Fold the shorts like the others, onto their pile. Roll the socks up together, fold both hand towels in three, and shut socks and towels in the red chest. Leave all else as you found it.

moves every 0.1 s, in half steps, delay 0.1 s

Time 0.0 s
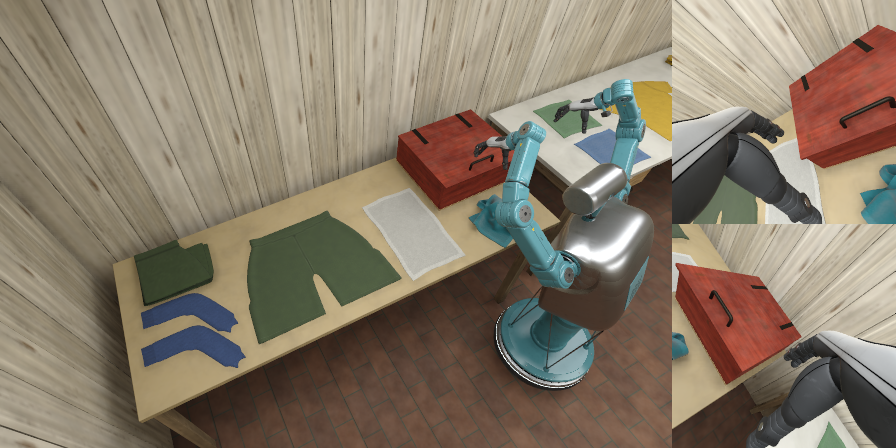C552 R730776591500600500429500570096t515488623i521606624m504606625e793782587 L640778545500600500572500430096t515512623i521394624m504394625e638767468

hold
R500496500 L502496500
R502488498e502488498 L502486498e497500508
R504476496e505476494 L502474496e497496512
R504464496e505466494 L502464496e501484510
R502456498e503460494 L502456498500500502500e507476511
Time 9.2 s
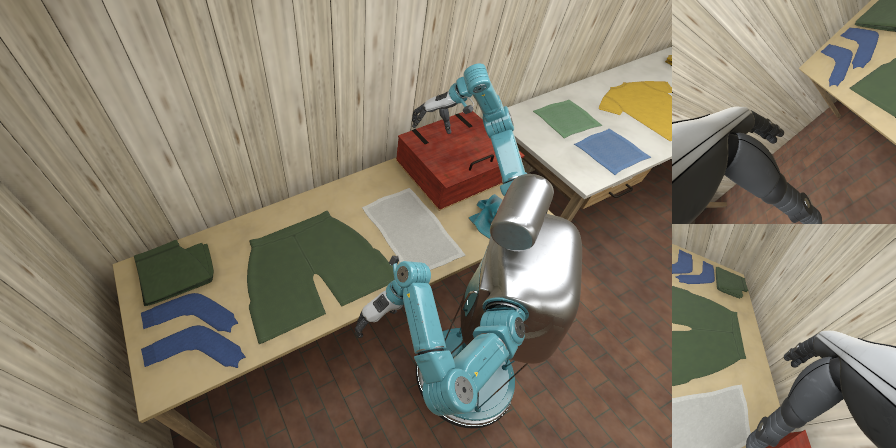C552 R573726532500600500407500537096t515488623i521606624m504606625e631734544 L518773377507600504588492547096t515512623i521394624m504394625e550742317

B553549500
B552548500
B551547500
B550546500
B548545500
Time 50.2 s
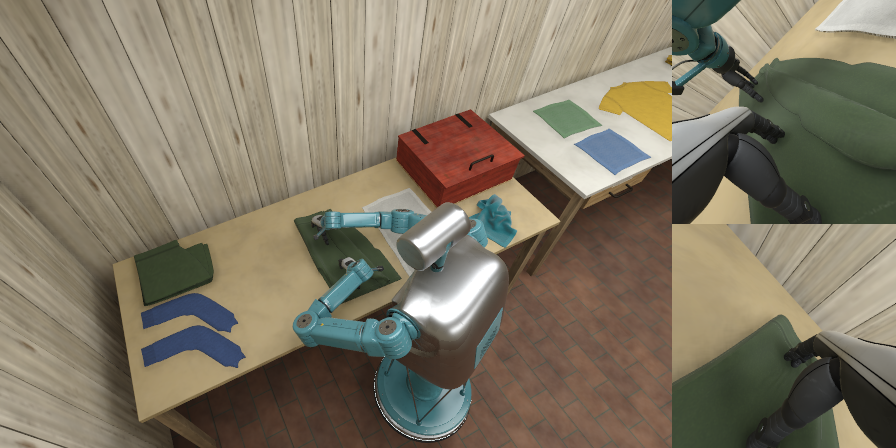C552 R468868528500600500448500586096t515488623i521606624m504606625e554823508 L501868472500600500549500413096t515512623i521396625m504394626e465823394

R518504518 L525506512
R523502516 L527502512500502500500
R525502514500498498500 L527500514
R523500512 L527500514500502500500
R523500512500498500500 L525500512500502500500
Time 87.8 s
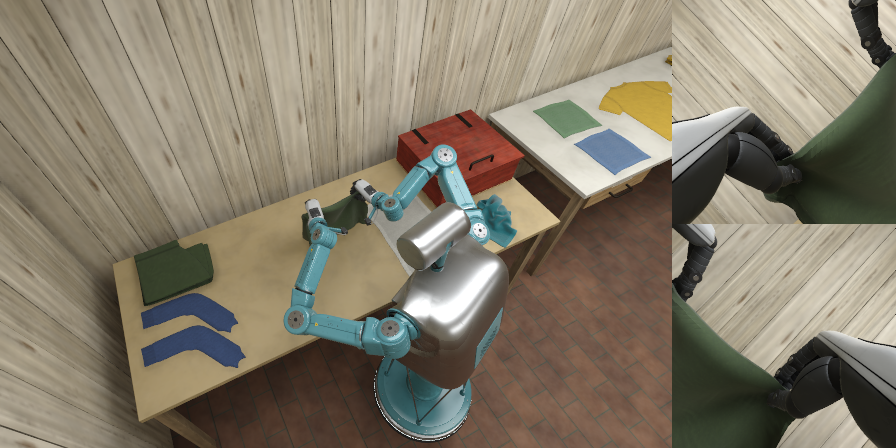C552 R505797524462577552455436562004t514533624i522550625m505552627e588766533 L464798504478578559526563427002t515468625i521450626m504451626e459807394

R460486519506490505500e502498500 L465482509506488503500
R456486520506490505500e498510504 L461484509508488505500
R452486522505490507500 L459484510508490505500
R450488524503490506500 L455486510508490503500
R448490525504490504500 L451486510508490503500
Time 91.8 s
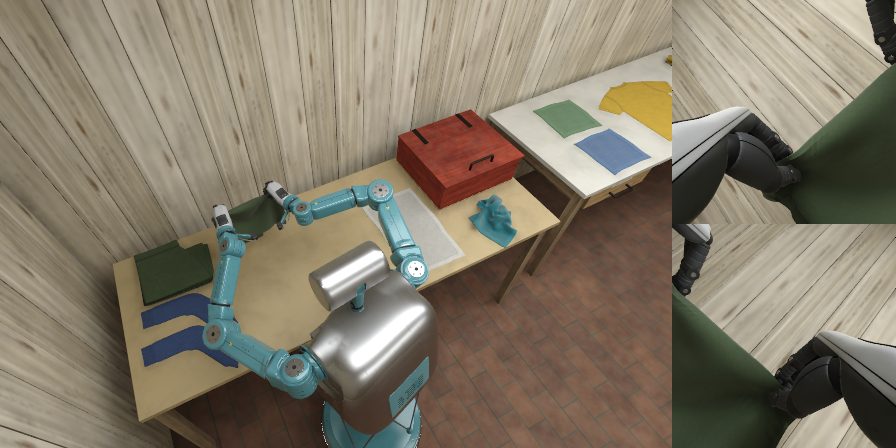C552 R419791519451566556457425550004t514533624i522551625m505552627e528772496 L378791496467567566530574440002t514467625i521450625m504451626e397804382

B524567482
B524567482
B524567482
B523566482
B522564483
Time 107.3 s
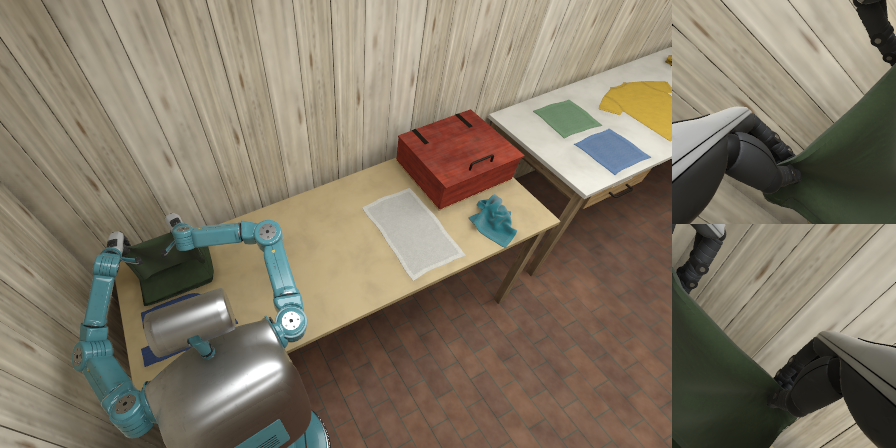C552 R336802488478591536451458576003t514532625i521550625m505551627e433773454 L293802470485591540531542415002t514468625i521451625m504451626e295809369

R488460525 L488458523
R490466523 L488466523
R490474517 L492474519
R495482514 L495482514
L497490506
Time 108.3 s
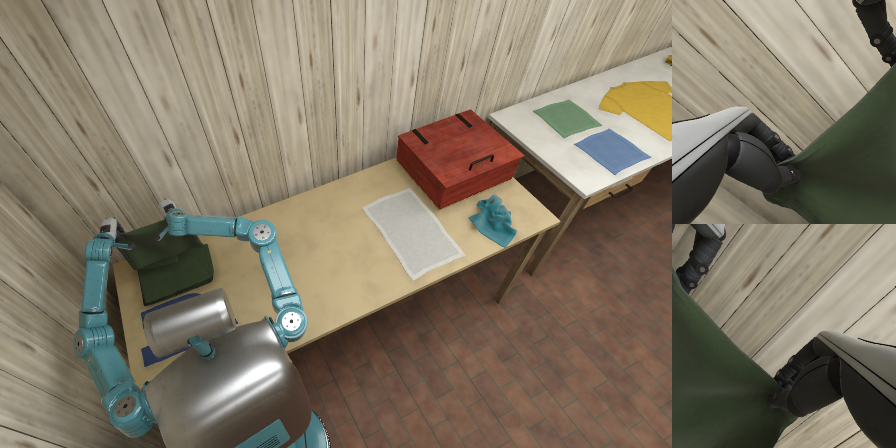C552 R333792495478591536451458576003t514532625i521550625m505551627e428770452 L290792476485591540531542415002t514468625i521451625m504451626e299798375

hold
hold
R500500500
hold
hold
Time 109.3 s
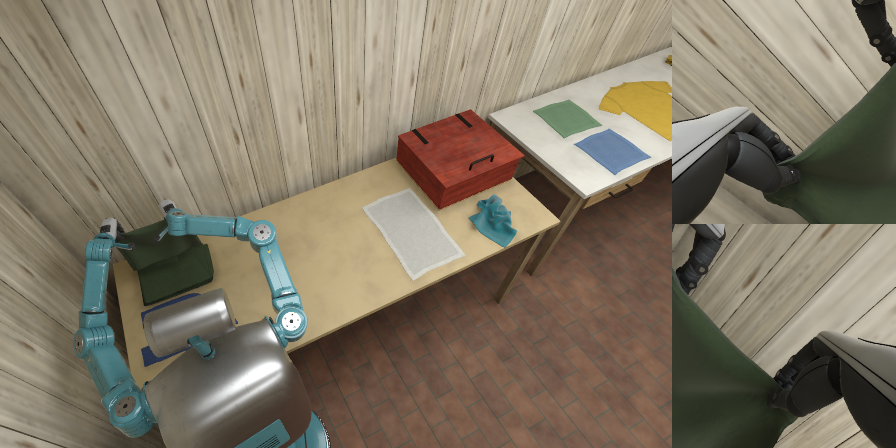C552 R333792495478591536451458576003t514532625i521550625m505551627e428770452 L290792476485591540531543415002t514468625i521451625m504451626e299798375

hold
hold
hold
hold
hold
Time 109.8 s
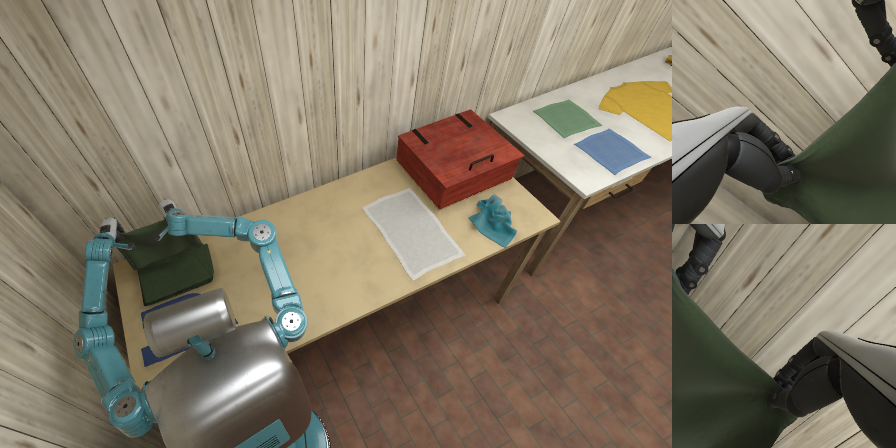C552 R333792495478591536451458576003t514532625i521550625m505551627e428770452 L290792476485591540531543415002t514468625i521451625m504451626e299798375

hold
hold
hold
hold
hold
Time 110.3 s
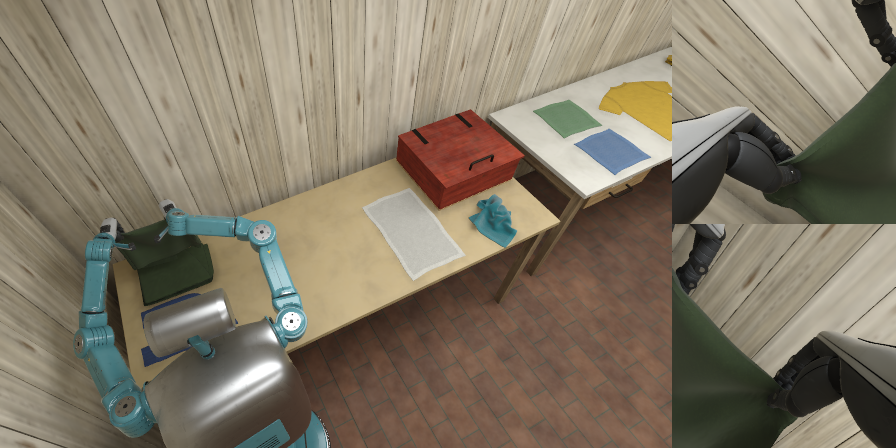C552 R333792495478591536451458576003t514532625i521550625m505551627e428770452 L290792476485591540531543415002t514468625i521451625m504451626e299798375

hold
hold
hold
hold
hold
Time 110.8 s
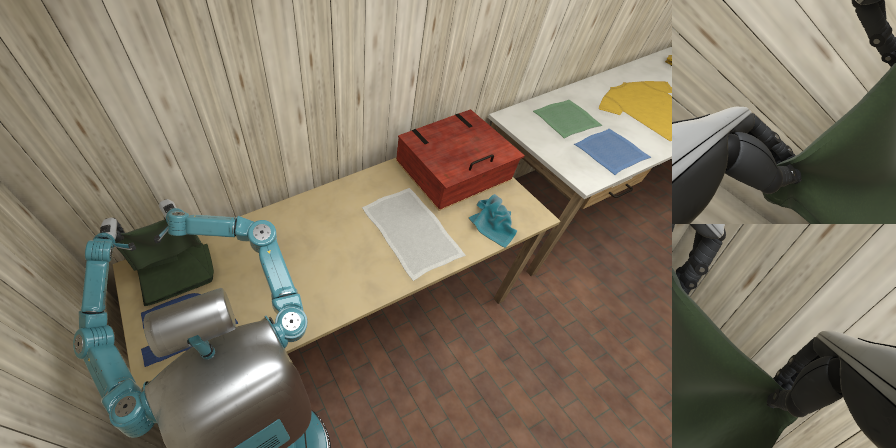C552 R333792495478591536451458576003t514532625i521550625m505551627e428770452 L290792476485591540531543415002t514468625i521451625m504451626e299798375

hold
hold
hold
hold
hold
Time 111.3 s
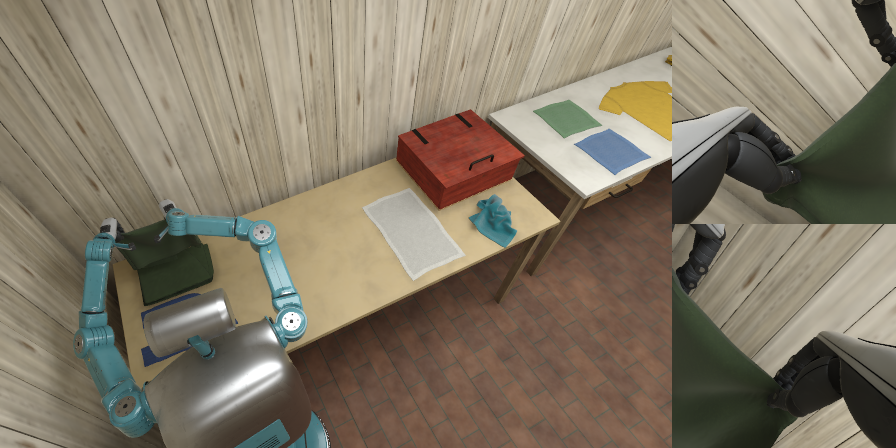C552 R333792495478591536451458576003t514532625i521550625m505551627e428770452 L290792476485591540531543415002t514468625i521451625m504451626e299798375

hold
R495500508504500502500 L495500508504500500500
R493502515509500507500e500504502 L490500517510500503500
R488504525513500509500e498508502 L488502527516500505500
R485502533517500512500e498512502 L485504533519500508500
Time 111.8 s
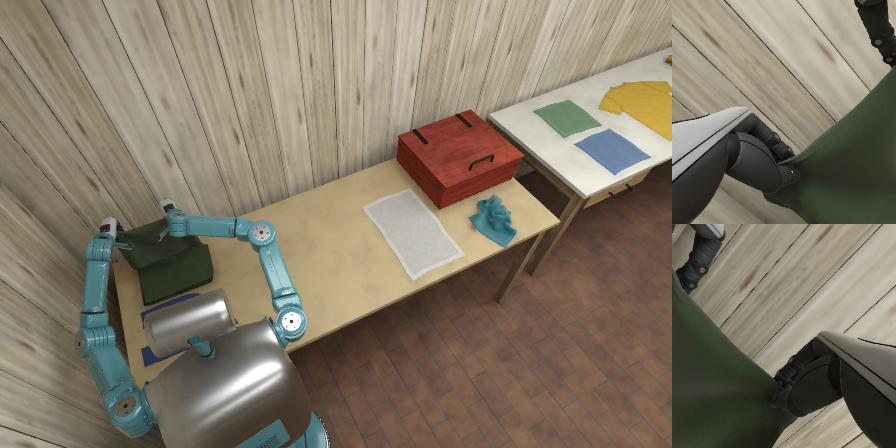C552 R332792497475588540453453574003t514532625i521550625m505551627e428770452 L289792479484588544531547417002t514468625i521451625m504451626e300799376

R483502535519500512500i497475486 L483502533521500510500
R483506535519500512500 L481506532523500508500
R483504537521500514500 L483504537523500508500
R485504537521500514500 L483504537521500508500
R485504537519500514500 L483502535523500508500
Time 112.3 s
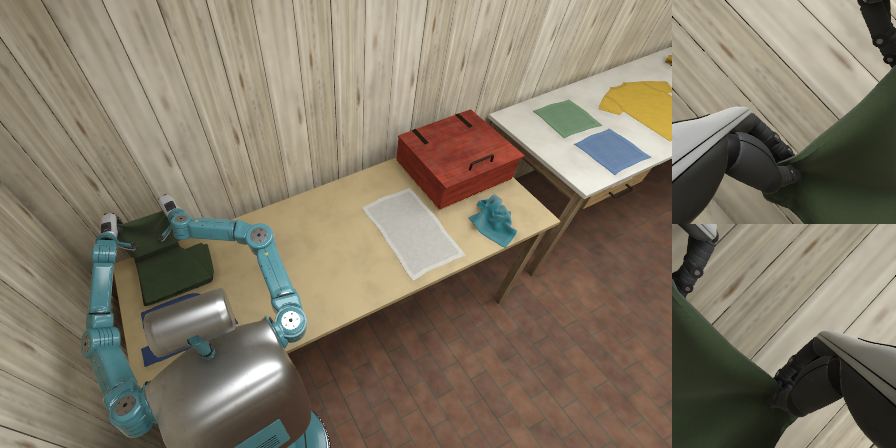C552 R326793507465576554459435565003t514533625i521550625m505551628e426775452 L284793489478577560527564428002t514468625i521451625m504451626e302803377

R483504537519500512500t507543479 L481504534523500508500
R481506534521500512500m501482489 L481506534521498510500
R483504535521500514500 L481504534521498510500
R483504535521500514500 L481502534523500508500
R485504537519500512500i497474486 L481500534523500508500
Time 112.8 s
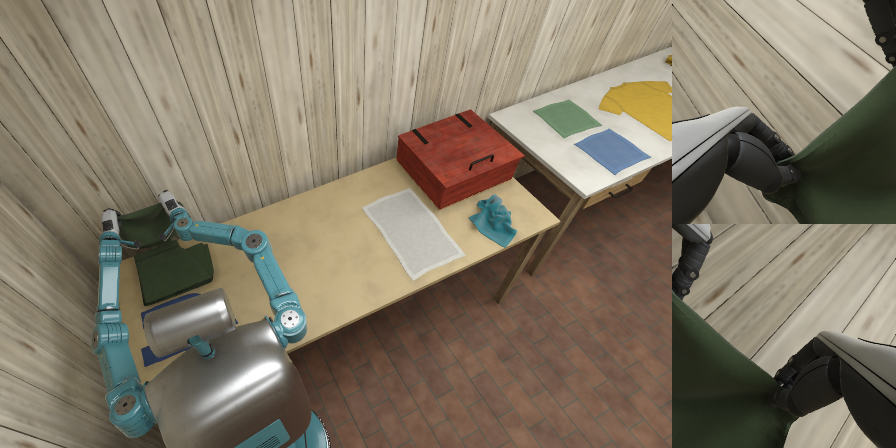C552 R322793518457561567468421552003t513533625i521550625m503552628e421784451 L279794499472561574522579443001t514468625i521451625m504451626e307805381

R485504529517500510500 L483500529519500508500
R490502521513500509500 L492502521514500505500
R495500510 L497500510508500503500
R500502504 L500504502
R500516498 L500516498500500500500
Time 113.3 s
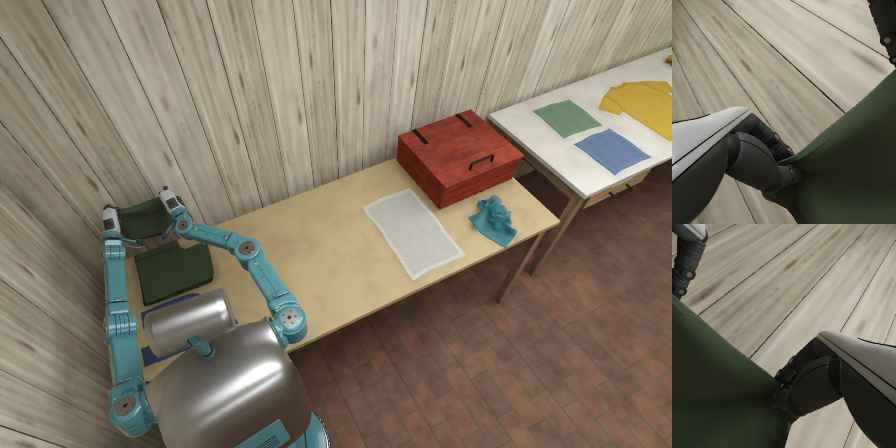C552 R319794524454550573473414543003t513533625i521550626m503552628e414790448 L276794505470550581518586453001t514467625i521451625m504451626e315801387

R500534496498500498500 L500534498498500500500
R502540496e504510502 L500540496496500500500
R502538496496500498500 L503536494496500498500
R505532494494500497500 L503532492494500497500
R505532490492500495500 L505530490492500497500
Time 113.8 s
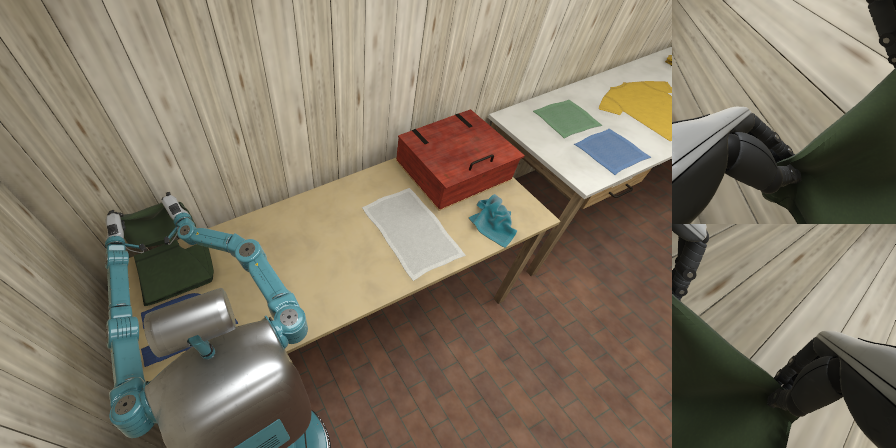C552 R319803523454553571472415545003t513533625i521550626m503552628e414793448 L276803504470553579519585450001t514467625i521451625m504451626e315806386

R509528485491500493500 L507528487490500497500
R512526479489500491500 L510526479486500495500
R512520475487500491500 L512520475484500495500
R512514475485500491500 L514516475484500495500
R512510475485500491500 L514512475485500493500
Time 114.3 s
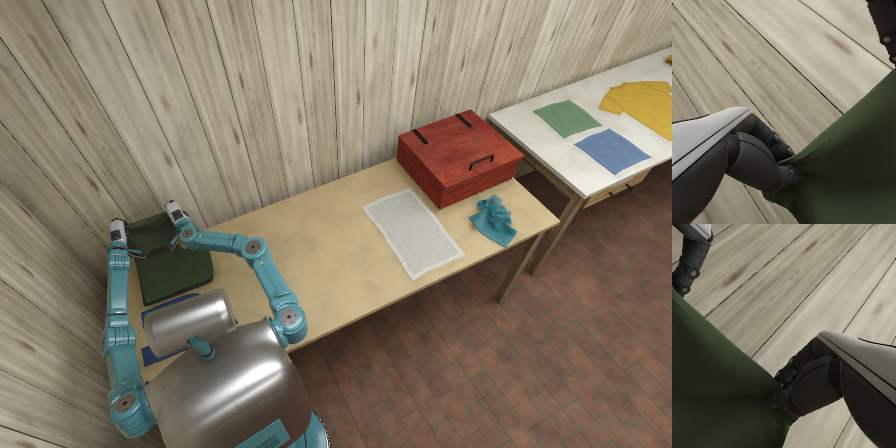C552 R321810518458562566467421552003t513533625i521550626m503551628e419793451 L278810500472562573522579442001t514468625i521451625m504451626e310813381

R512508475487500491500 L512510475485500493500e472502479
R512506475487500491500 L512506473484500495500e474498480
R512504475487500491500 L512504473484502495500e479500484
R512504473487500491500e512478505 L514504473484502495500
R514506473485500491500e512478505 L512504473484500495500
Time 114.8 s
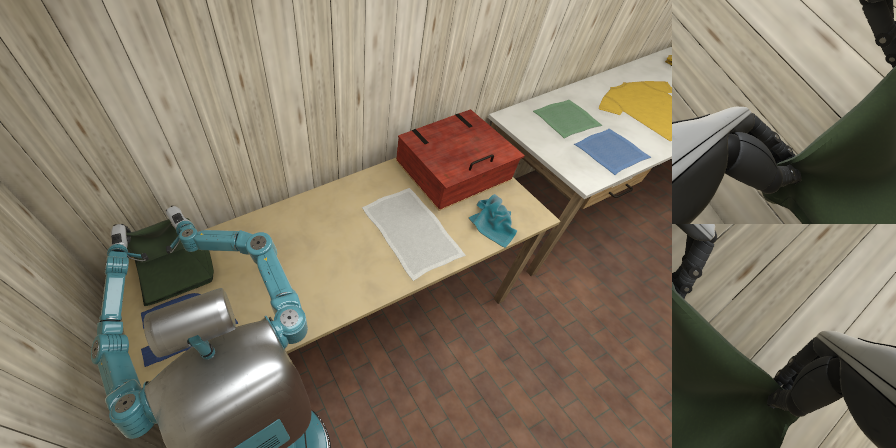C552 R325812511463573558461432562003t513533625i521550625m503551627e424789453 L282813493476573564526568431001t514468625i521451625m504451626e304814376

R513504471485500491500 L515504471485500493500
R515506469485500491500 L515506469485500493500
R515508469487500491500 L515508469484500495500
R515510469487500491500 L515508469484500495500
R515510467485500491500 L515510469484500495500
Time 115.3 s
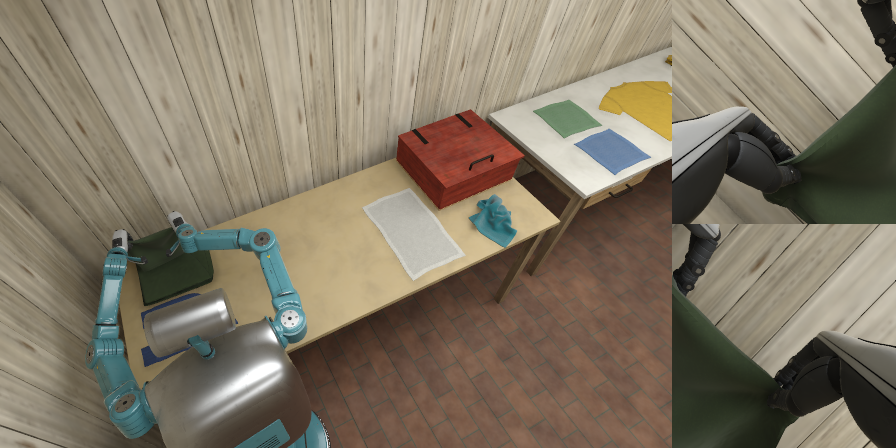C552 R329815502470583546455445570003t513532625i521549625m503551627e427785454 L286815483481584551529555422001t514468625i521451625m504451626e301815372

R515508469487500491500 L515510469484500495500
R510504481 L510506481490500495500
R505502494496500498500
R500500500
hold
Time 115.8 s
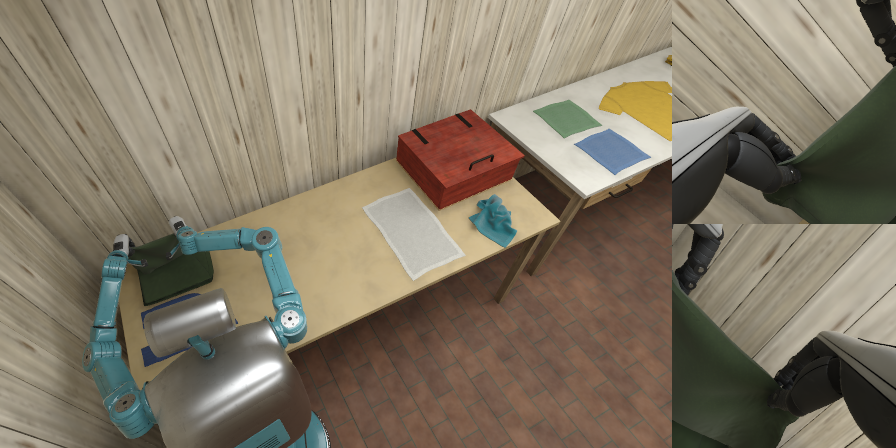C552 R332817497475588539453453575003t513532625i521549625m503551627e429784455 L289817478484588544531547417001t514468625i521451625m504451626e299815370

hold
hold
hold
hold
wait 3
R505506492e506494501 L505506492
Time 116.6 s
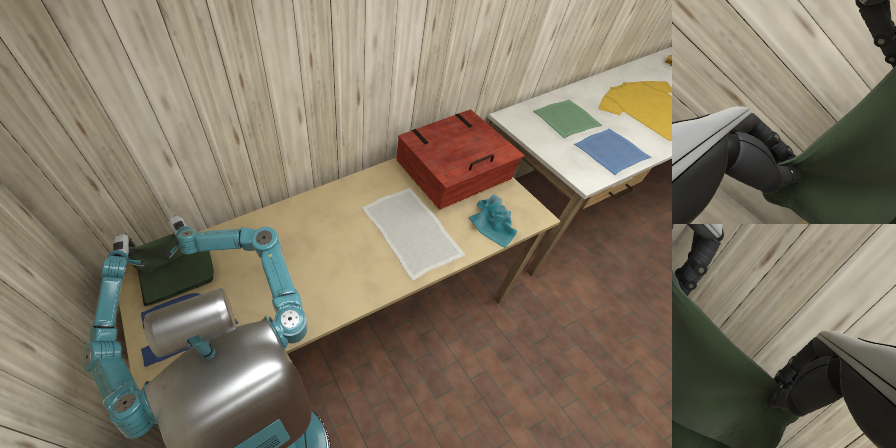C552 R331817497475588539453453575003t513532625i521549625m503551627e429784455 L289817478484588544531547417001t514468625i521451625m504451626e299815370

R509514487 L507514485
R512524479 L510524477
R514534473 L513532471
R517538469 L515536469498500500500
R517538467 L515538467
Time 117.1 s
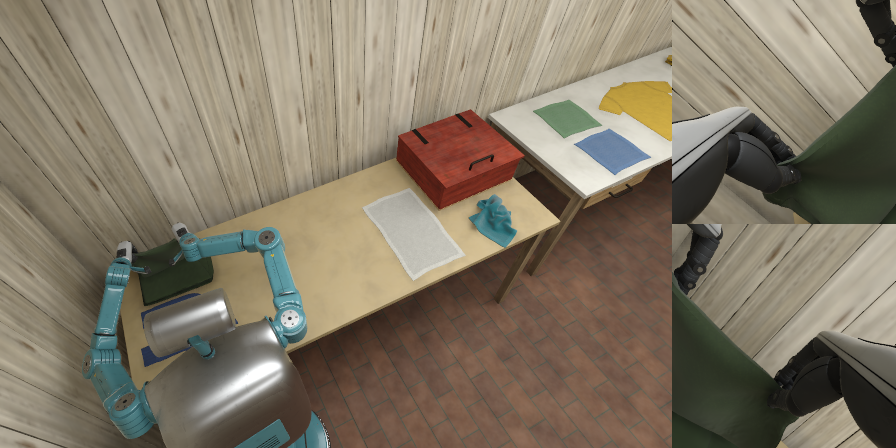C552 R334823492475588540453453575003t513532625i521549625m503551627e431785456 L291823473484588544531547417001t514468625i521451625m504451626e298820366

R515538469 L515540467
R515540469500500498500 L515540469500502500500
R515542469e506514503 L515540471
R515542471e506514503 L515542471e495524467
R514542473e508520503 L513542471
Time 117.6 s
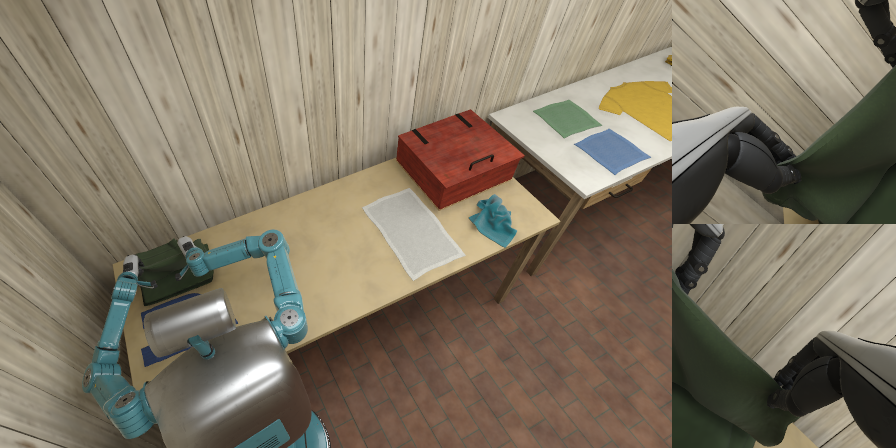C552 R338834483475588540452453574003t513532625i521549625m503551627e434791457 L295834465484588544531547417001t514468625i521451625m504451626e297829357

R514544473e504524500 L513542471
R512546473e502524500 L512544473
R512544475e502524498 L512544475
R512544475500500500500e502526498 L512546475
R512544475502500500500e500526498 L512544475502500502500
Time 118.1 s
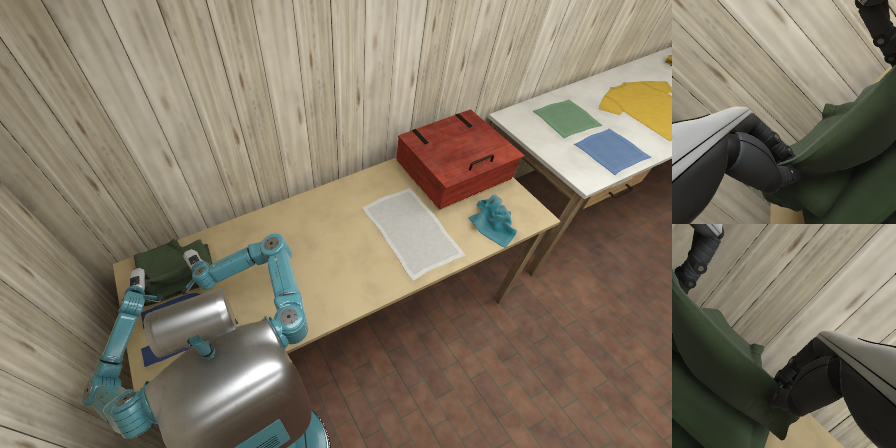C552 R342846476475588540452453574003t513532625i521549625m503551627e435797457 L299846457484588544531547417001t514468625i521451625m504451626e297836349

R512546475e500528498 L512544477
R510542479e500526496 L510542479
R507534485500500502500e500520496 L508534483
R505524488 L505526486500500500500
R503514492 L503514494
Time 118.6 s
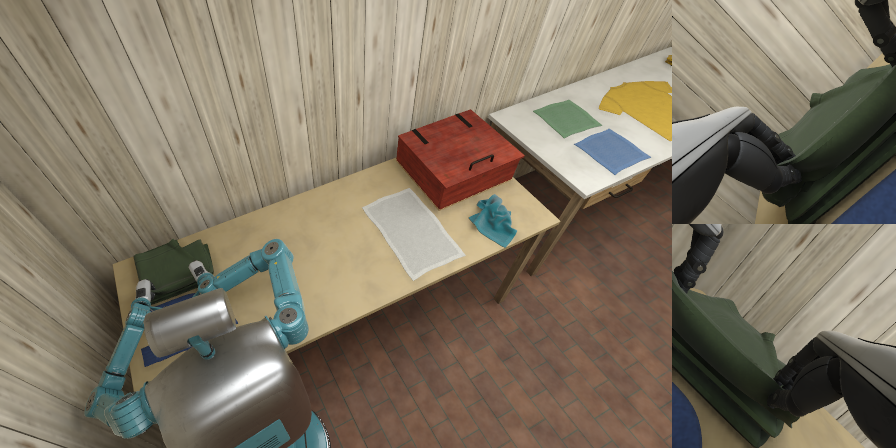C552 R344856471474588540453452574003t513532625i521549625m503551627e435804456 L301856452483588545530548418001t514468625i521451625m504451626e299842341

hold
hold
hold
Rt506539482i498479489m502487492 Lt505462483i497521489m501511494
R500500502502500500500t504519493i500500499m501503498 Lt503482493i499502498m500495498
Rt502493499i500520501m501523501 Lt501507499i500478502m498478501
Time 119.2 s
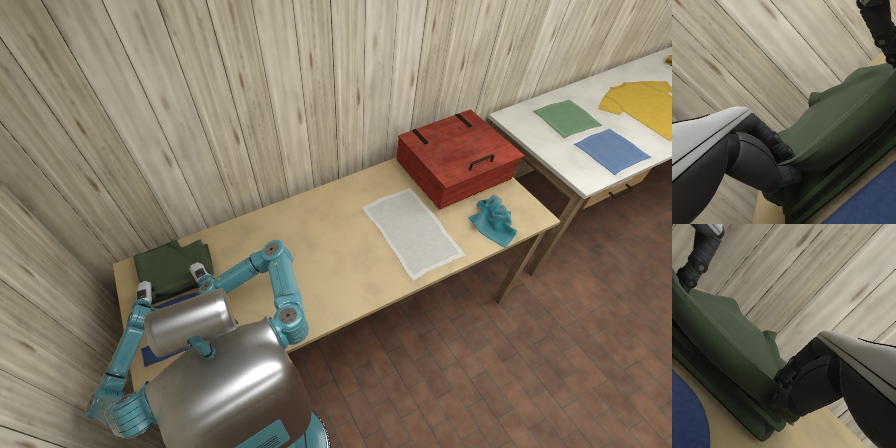C552 R344857470474588541453452574003t513532625i521550625m503551627e435805456 L302857451483588545530548418002t514468625i522451625m507450626e299843340

Rt502483499i500525500m501524499 Lt501517500i500473501m498473501
Rt501477500i500524498m501519497 L500502500t501522500i500476498m499479499
Rt500486500i500513499m500509498 Lt500513500i500487498
Rt500496500i500504500 Lt500504500i500496499m500497499
hold
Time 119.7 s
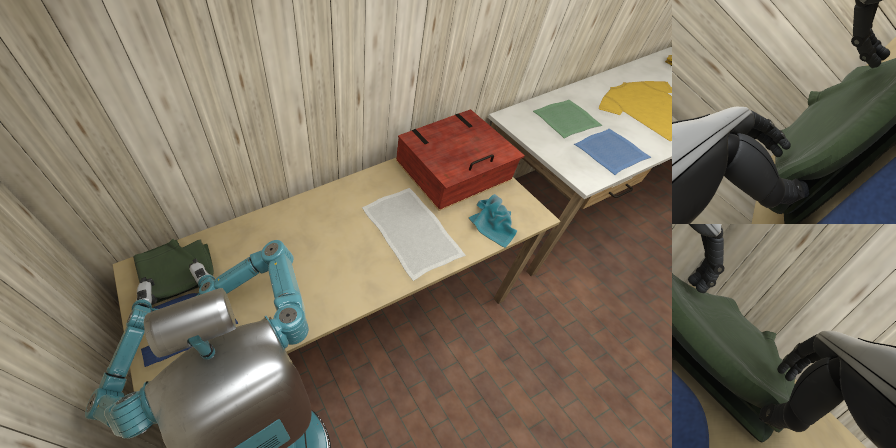C552 R344857470474587541453451574049t515515624i521579625m504578625e435805456 L302857451483588545530548418048t515485624i521421625m504422625e299843340

Lt500499500
Rt500501500 Lm500501500
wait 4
R500496500498500498500 L500496500
R500490500494500495500 L500492500496500498500
R498480500490500495500 L500486502492498497500
R498472502489502493500 L500480504490498495500
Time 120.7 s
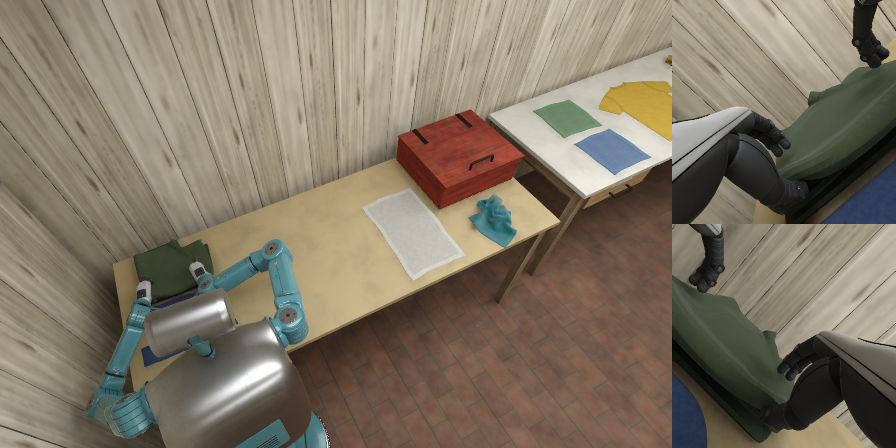C552 R344856470476589539452454575047t515516624i521578626m504578625e435804456 L302856451484589543531546417047t515484624i521422625m504422625e299842341

R500466504485502491500 L500472504486498495500
R500460504483502488500 L500466502485498493500
R502454504483500486500e500454504 L502464502483498492500
R506452503483496486500e506452505 L502462504483500492500
R514452503483492488500e520458506 L501460506482502494500
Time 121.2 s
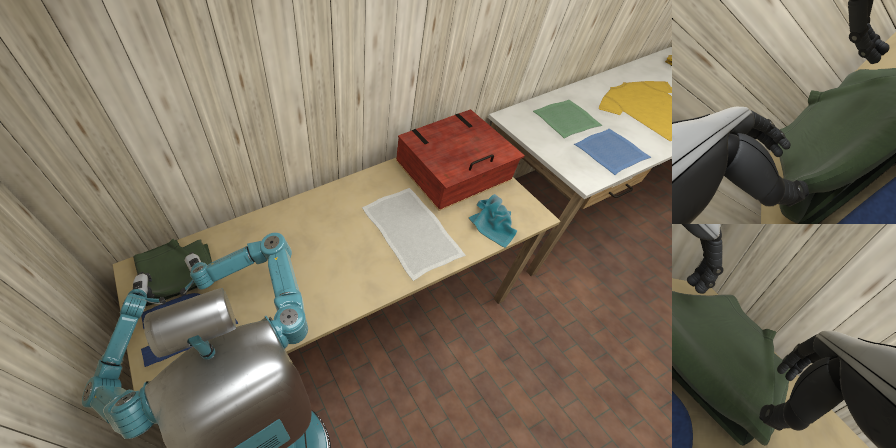C552 R345846470485595526449470581047t515516624i521578626m504578625e435795457 L302848452488594531535533412047t515484624i521422625m504422625e297836348

R522450504483490488500 L503458508482504494500
R530450505483490488500 L505456510482504494500
R536452505485490489500 L509454513483504492500
R537454507485490489500 L511454515483504492500
R537456507485492489500 L513456515482504494500
